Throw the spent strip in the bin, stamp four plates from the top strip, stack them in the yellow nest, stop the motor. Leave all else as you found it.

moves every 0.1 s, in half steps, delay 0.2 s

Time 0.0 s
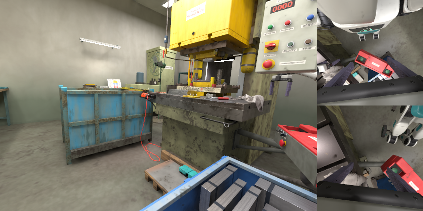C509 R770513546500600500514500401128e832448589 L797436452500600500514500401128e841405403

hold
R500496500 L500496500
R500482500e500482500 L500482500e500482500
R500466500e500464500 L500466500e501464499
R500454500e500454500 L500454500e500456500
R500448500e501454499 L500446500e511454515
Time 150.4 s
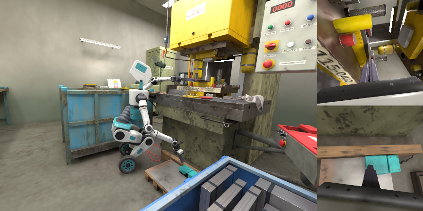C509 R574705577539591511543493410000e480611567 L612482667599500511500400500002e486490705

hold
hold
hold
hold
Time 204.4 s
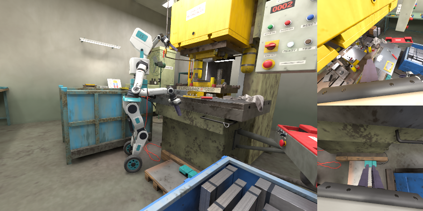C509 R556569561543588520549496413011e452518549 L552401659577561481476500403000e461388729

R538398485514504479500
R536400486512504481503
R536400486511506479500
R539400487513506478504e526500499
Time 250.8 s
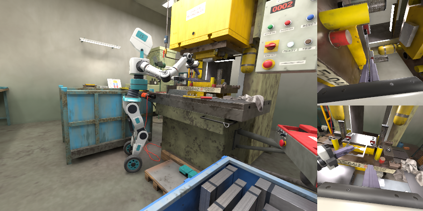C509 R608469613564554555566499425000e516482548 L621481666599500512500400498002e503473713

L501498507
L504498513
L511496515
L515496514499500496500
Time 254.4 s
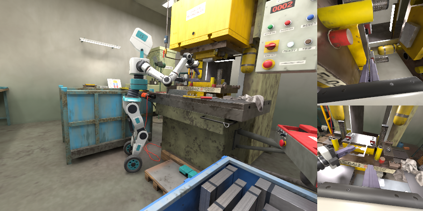C509 R608469613564554555566499425000e521492565 L623482667599498511499400499002e503474712

hold
L500500500
hold
hold
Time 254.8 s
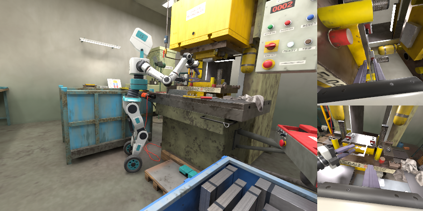C509 R608469613564554555566499425000e521492565 L623482667599499511499400500030e503474712

hold
hold
hold
hold
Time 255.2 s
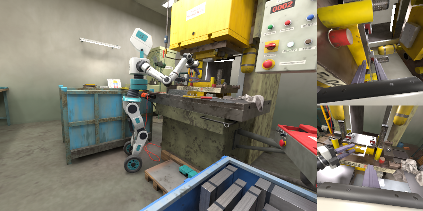C509 R608469613564554555566499425000e521492565 L623482667599499511499400500030e503474712

hold
R489506494500502503500 L490500501499500501500
R470516479495506507500 L470496503
R448526463494510511500 L445494501497500500503
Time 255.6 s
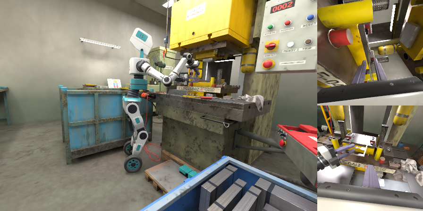C509 R608469613564554555566499425000e521492565 L623482667599499511499400500030e503474712

R430536452492514515500 L418494493
R421544445491516516500e452510438 L404496486e489512548
R418546442489516518500e437492412 L397496485e489510539
R417550443490516519500e428482408 L406486485507502502500e493500534
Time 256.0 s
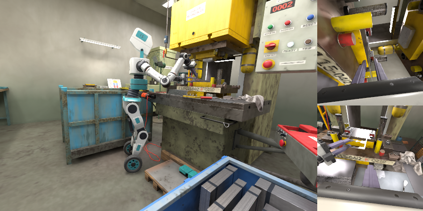C509 R597474606563561548560500420000e515495559 L612481667599500511500400501030e502476721

R419556446490514519500e424480415 L425466492517506507500e498478534
R425564449489512518500e427496439 L448450499526508511496
R429570451489510518500e429504457 L465442500532508512500
R433578453489510518500e427506464 L473440500532510512494
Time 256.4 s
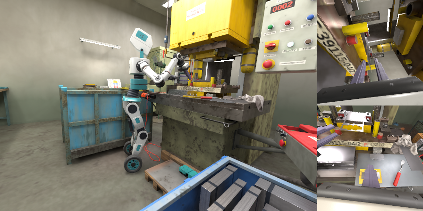C509 R580485594560572535550501413000e500494540 L592478664600502508502400496033e500475729

R440584457489508518500 L474440501533510513500
R447590462491506516500 L474442504533510513500
R454594466492502515500 L476442503530510513500
R462598470491500514500 L474442501530510513495
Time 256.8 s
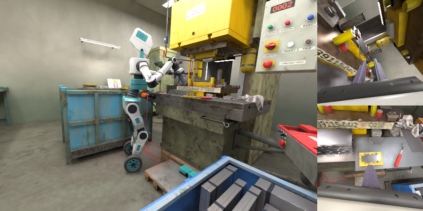C509 R565501584553581525543500410000e484497533 L585465664600510502510405471027e501462736

R470600476491500511500 L473442500532512512500
R476602479491498511500 L474444501532512512500
R481604482494496511500 L473444500532514512500
R485604484495496510500 L473442497532516512495
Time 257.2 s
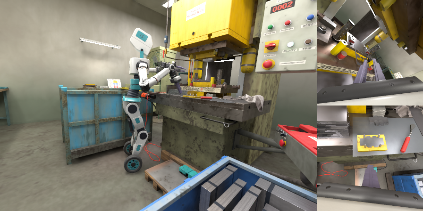C509 R557523577546587520543498410000e470505535 L579452665598519497515416448022e499448740

R484604485494496508500 L473444497529516511500
R485604486492496510500e470516514 L473444497529516511500
R485604486494496508500e476516516 L473444494529516509500
R485604486494494508500e481514515 L473446494529518509495
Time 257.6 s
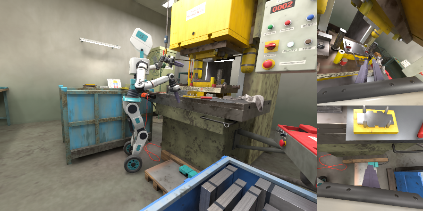C509 R553546573538591517546498411000e460509537 L573440664595529492515432428017e495435742

R484604485494494508500 L472448493529520509500
R484602485494496508500 L472446493528520510500
R484602485494496508500 L472448490528520510500
R487602485494496508500 L472448490529522509496
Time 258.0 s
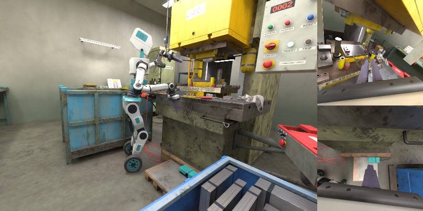C509 R550569570531594514550497413000e456512540 L567428663592537487508450414012e491424743

R487600485494496508500e506520522 L472448493529522509500
R488586487495496507500e507518523 L473448494528520510500
R489566491496496504500 L472446493526520508500
R493540493497498503500 L471448491528520507494
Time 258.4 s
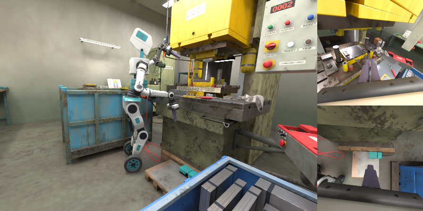C509 R546591567525596511553496415000e457515544 L561417661586547482496471405006e487415740

R496518498 L472450493528520507500
L476456494525518507500
L482466498518512505500
L489478499511508503500
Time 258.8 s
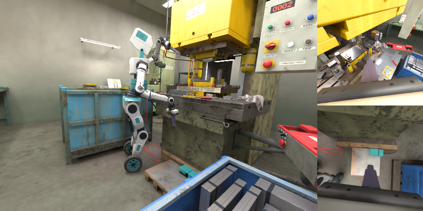C509 R545601566522597510554496416000e458517546 L555405659580557480482490402000e484407734

L494490500
hold
hold
hold
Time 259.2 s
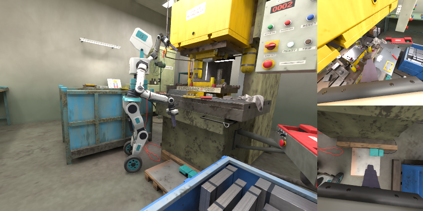C509 R545601566522597510554496416000e458517546 L552400659577561480476499403000e482403730

hold
hold
L503500500
hold
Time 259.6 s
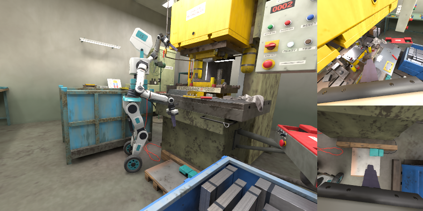C509 R545601566522597510554496416000e458517546 L552400659577561480476499403000e482403730

L501502501
hold
hold
hold
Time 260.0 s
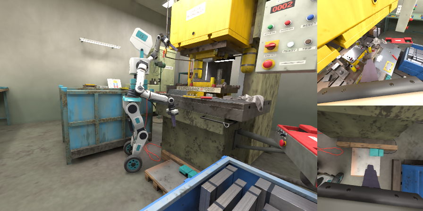C509 R545601566522597510554496416000e458517546 L552400659577561480476499403000e482403730

hold
hold
hold
hold
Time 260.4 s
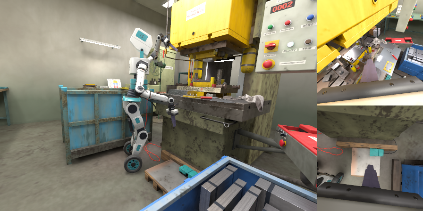C509 R545601566522597510554496416000e458517546 L552400659577561480476499403000e482404730

hold
hold
hold
hold
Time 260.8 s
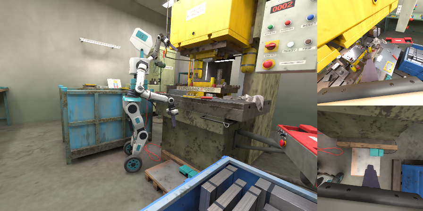C509 R545601566522597510554496416000e458517546 L552400659577561480476499403000e482404730

hold
hold
hold
hold
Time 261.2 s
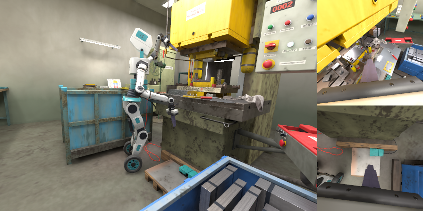C509 R545601566522597510554496416000e458517546 L552400659577561480476499403000e482404730

hold
hold
hold
R500502500
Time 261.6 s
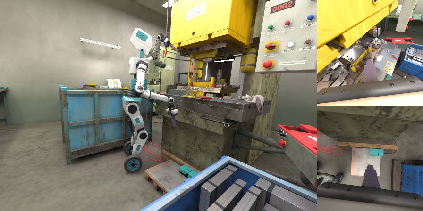C509 R545601566522597510554496416000e458517546 L552400659577561480476499403000e482404730

R500506500e500508500 L500506500e494502500
R500514500e500516500 L500514500e494510500
R500522500e500524500 L500522500e499520499
R500528500e500530500 L500528500e500528497
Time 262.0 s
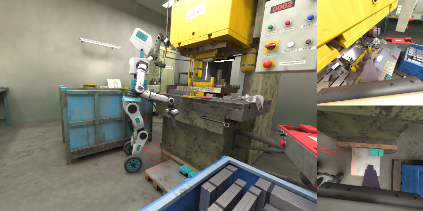C509 R545602566522597510554496416000e458517546 L552401659577561480476499403000e482404730

R500534500e500536500 L500534500e500536497
R500540500e500540500 L500540500e500540500
R500548500e501542501 L500548500e501544501
R500554500e503544503 L500554500e504546504
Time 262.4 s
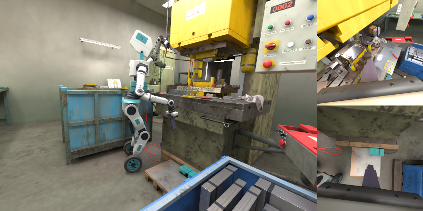C509 R545608566522597510554496416000e458524547 L552407659577561480476499403000e481410730

R500548500e501542501 L500548500e501544501
R500542500e500542500 L500542500e500542500
R501540499e500542500 L500540500e499540499
R500540500e500542500 L500542500e499540499
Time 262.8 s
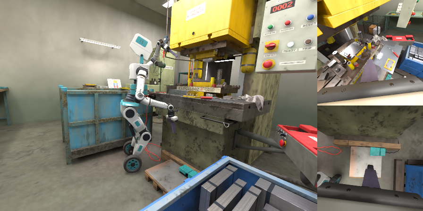C509 R545619566522597510554496416000e459533547 L552418659577561480476499403000e482420731

R500542500e500542500 L500542500e501542499
R500544500e500542500 L500542500e501542499
R500540500e500542500 L500540500e500540497
R500540500e500542500 L500542500e500540500
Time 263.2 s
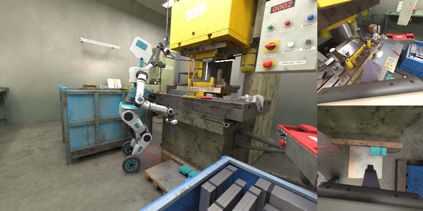C509 R545628566522597510554496416000e459542547 L552427659577561480476499403000e482429731

R500540500e500540500 L500540500e500540500
R500540500e500540500 L500540500e500540500
R500542500e500540500 L500542500e500540500
R500542500e500540500 L500542500e500540500
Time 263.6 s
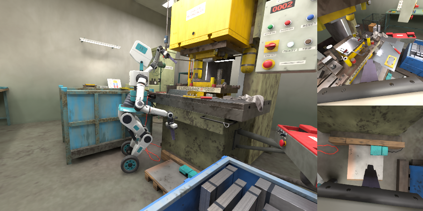C509 R545637566522597510554496416000e459551547 L552436659577561480476499403000e482438731

R500540500e500540500 L500540500e501540499
R500538500e499540499 L500538500e500540497
R500540500e500542500 L500542500e500542500
R499540499e500542500 L500542500e499540499
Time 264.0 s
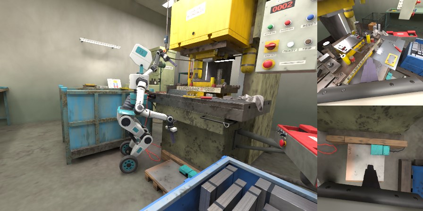C509 R545646566522597510554496416000e459560547 L552445659577561480476499403000e482447731

R500542500e500542500 L500542500e500542500
R500542500e500542500 L500540500e500540497
R500542500e500542500 L500542500e501542499
R500542500e500542500 L500542500e500542500
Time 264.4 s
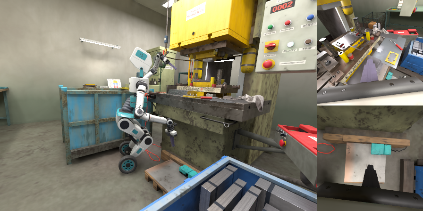C509 R545655566522597510554496416000e459569547 L552454659577561480476499403000e482456731

R500542500e500542500 L500542500e500542500
R500540500e500542500 L500540500e499540499
R500542500e500542500 L500542500e500542500
R500544500e500542500 L500544500e500542500
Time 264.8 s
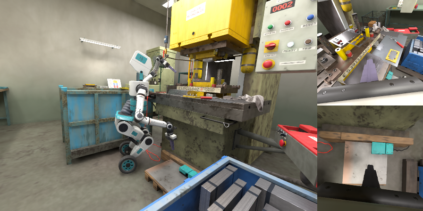C509 R545664566522597510554496416000e459579547 L552463659577561480476499403000e482465731

R500542500e500542500 L500542500e500542500
R500540500e500542500 L500540500e501542499
R500540500e500540500 L500540500e500540497
R500540500e500540500 L500540500e499540499
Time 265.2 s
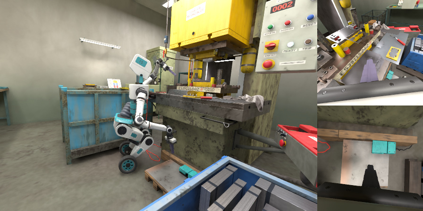C509 R545673566522597510554496416000e459588547 L552473659577561480476499403000e482474731

R500538500e499540499 L499538501e499540499
R500534500e499540499 L500534500e499538496
R500528500e497536497 L500528500e497534494
R500522500e499526499 L500522500e499524496
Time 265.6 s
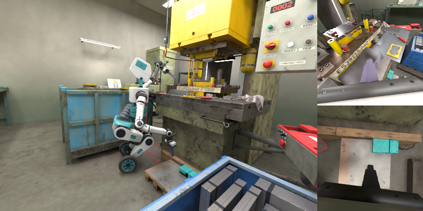C509 R545682566522597510554496416000e459597547 L552481659577561480476499403000e482483731

R500514500e500514500 L500514500e499514499
L500506500e500504500
hold
hold
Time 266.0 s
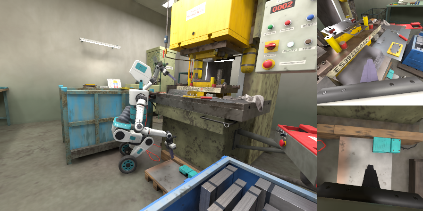C509 R545687566522597510554496416000e458603547 L552486659577561480476499403000e481489730

hold
hold
hold
hold
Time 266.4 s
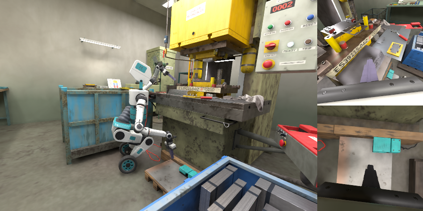C509 R545687566522597510554496416000e458603546 L552486659577561480476499403000e481489730

hold
R521514508500502497500
R544528517502504493500
R562538525503506489500
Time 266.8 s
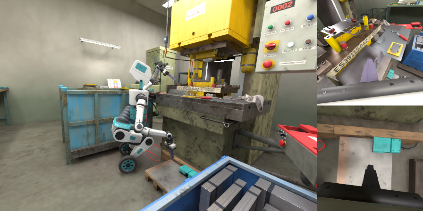C509 R545687566522597510554496416000e458603547 L552486659577561480476499403000e481489730

R574544528504510486500
R581548530504510486500
R581550530504510486500
R571552528504508486500
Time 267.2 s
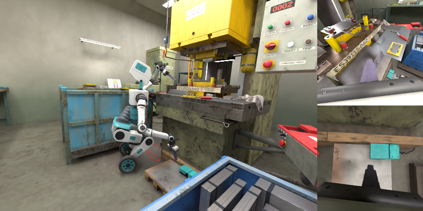C509 R557695570529595511550495413000e467608554 L552486659577561480476499403000e481489730

R558556523503506489500
R535558512
R514556504500502497500
R500548500
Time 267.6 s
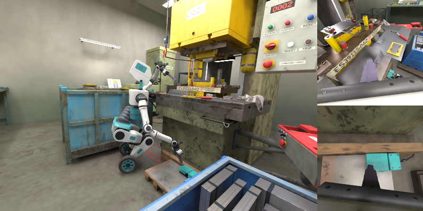C509 R573707576538592512544493410000e480611566 L552486659577561480476499403000e481489730

R500538500
R500534500
R499532499
R499526499
